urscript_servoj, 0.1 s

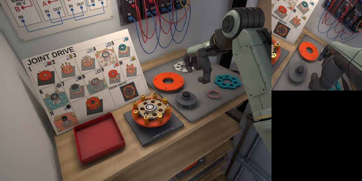R joints 24 3 121 8 -86 -12, 541 -155 121, 2 -1 -100, 98 -18 2, 30, tips 21 22 131, 22 89 130, 8 52 90, -13 49 80. Torso joints 681. Base. Camera 155 265 504, 72 -31 -62, -48 -87 -11
servoj([0.4243, 0.0478, 2.1074, 0.1435, -1.4983, -0.2045])
rq_move(190)
set_thumb([0.021, 0.022, 0.131])
set_index([0.022, 0.089, 0.130])
set_middle([0.008, 0.052, 0.090])
set_ring([-0.013, 0.049, 0.080])
set_torso([0.681])
set_base([0.000, 0.000, 0.0000])

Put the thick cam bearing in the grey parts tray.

servoj([0.2753, 0.0135, 2.1732, 0.0201, -1.5166, -0.0239])
rq_move(191)
set_thumb([0.022, 0.023, 0.129])
set_index([0.022, 0.090, 0.131])
set_base([0.000, 0.000, -0.0003])
